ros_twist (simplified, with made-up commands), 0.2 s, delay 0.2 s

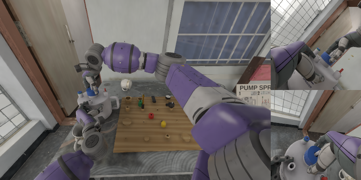R 663 -238 179, -1 -1 -100, 100 2 -1, 70, tips 15 4 124, 24 89 125, 6 89 125, -10 40 66. L 594 -201 132, 61 -78 -13, -79 -58 -20, 41, tips 15 -8 125, 15 -86 125, 6 -44 75, -10 -40 66. Base. Head -48 31. Camera 182 -67 442, 58 -64 -51, -74 -67 0

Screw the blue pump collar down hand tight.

right_twist: {linear: {x: -0.001, y: -0.002, z: 0.002}, angular: {x: 0.00, y: 0.01, z: 1.84}}
right_gripper: {position: 0.070}
right_thumb: {thumb_x: 0.000, thumb_y: 0.000, thumb_z: 0.000}
right_index: {index_x: 0.000, index_y: 0.000, index_z: 0.000}
right_middle: {middle_x: 0.000, middle_y: 0.000, middle_z: 0.000}
right_ring: {ring_x: 0.000, ring_y: 0.000, ring_z: 0.000}
left_twist: {linear: {x: 0.000, y: 0.000, z: 0.000}, angular: {x: 0.00, y: 0.00, z: 0.00}}
left_gripper: {position: 0.040}
left_thumb: {thumb_x: 0.000, thumb_y: 0.000, thumb_z: 0.000}
left_index: {index_x: 0.000, index_y: 0.000, index_z: 0.000}
left_middle: {middle_x: 0.000, middle_y: 0.000, middle_z: 0.000}
left_ring: {ring_x: 0.000, ring_y: 0.000, ring_z: 0.000}
cmd_vel: {linear: {x: 0.000, y: 0.000}, angular: {z: 0.00}}
head: {pan: 0.00, tilt: 0.00}
